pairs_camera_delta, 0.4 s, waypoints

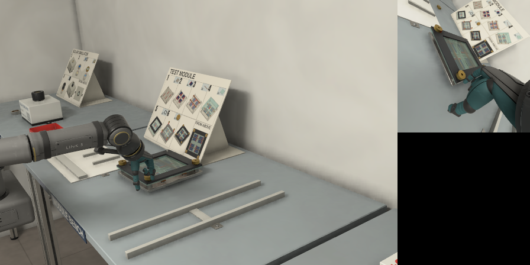R -152 139 1302, 7 95 31, 46 -31 83, 39, tips 13 5 104, 11 76 105, 6 37 62. Base. Camera 565, -8 -95 -30

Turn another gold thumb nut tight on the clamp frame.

position x=+9 y=-11 z=+33 rotation rx=-0.1 ry=-0.1 rz=+0.0 grip=-1 thumb thumb_x=+0 thumb_y=+0 thumb_z=+0 index index_x=+1 index_y=-2 index_z=+0 middle middle_x=+0 middle_y=+0 middle_z=+0 | base forward=+0 left=+0 turn_left=+0.0
